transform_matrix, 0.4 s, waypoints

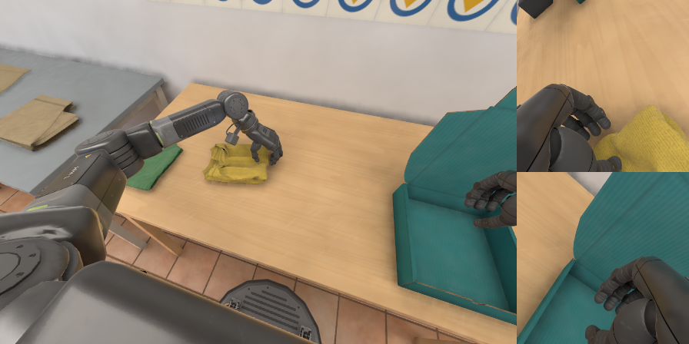R 377 -317 203, 0 0 -100, 100 0 0, 26, tips 15 26 124, 21 68 125, 4 67 126, -13 67 122, -28 70 109. L 507 150 40, -1 7 -100, -19 98 7, 34, tips 15 -23 125, 21 -71 125, 4 -71 125, -13 -71 122, -28 -73 110. Base. Head 18 51. Camera 86 23 565, 56 20 -80, 32 -95 -2
right matrix: -0.001 1.000 -0.004 0.377 1.000 0.001 -0.003 -0.317 -0.003 -0.004 -1.000 0.203; gripper: 0.026; thumb: 0.015 0.026 0.124; index: 0.021 0.068 0.125; middle: 0.004 0.067 0.126; ring: -0.013 0.067 0.122; little: -0.028 0.070 0.109
left matrix: -0.982 -0.191 -0.006 0.507 -0.191 0.979 0.072 0.150 -0.008 0.072 -0.997 0.040; gripper: 0.034; thumb: 0.015 -0.023 0.125; index: 0.021 -0.071 0.125; middle: 0.004 -0.071 0.125; ring: -0.013 -0.071 0.122; little: -0.028 -0.073 0.110
base: 0.000 0.000 0.000
head: 0.322 0.888

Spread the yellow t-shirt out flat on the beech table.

right middle: 0.004 0.068 0.126; little: -0.028 0.069 0.109
left matrix: -0.981 -0.192 -0.004 0.507 -0.192 0.981 0.032 0.145 -0.003 0.032 -0.999 0.023; index: 0.021 -0.072 0.125; ring: -0.012 -0.071 0.122; little: -0.028 -0.073 0.109
